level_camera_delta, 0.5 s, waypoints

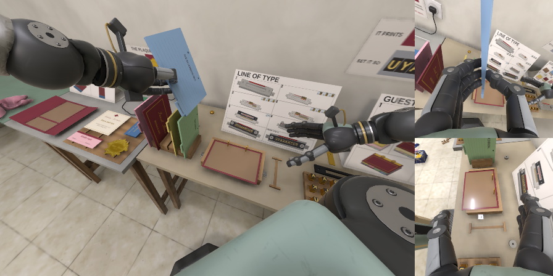R 275 358 311, -74 61 28, 36 0 93, 126, tips 0 -75 145, 23 74 147, 0 74 147, -23 74 147. L -101 175 376, 45 48 75, 88 -36 -30, 0, tips 0 10 144, 23 -8 146, 0 -8 146, -23 -8 146. Base. Head -26 46. Camera 533, 0 72 69, 100 0 0

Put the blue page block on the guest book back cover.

R500500500500500500500 L596537457475495448500t500476486i500513494m500513494r500513494 B500500500 E501500
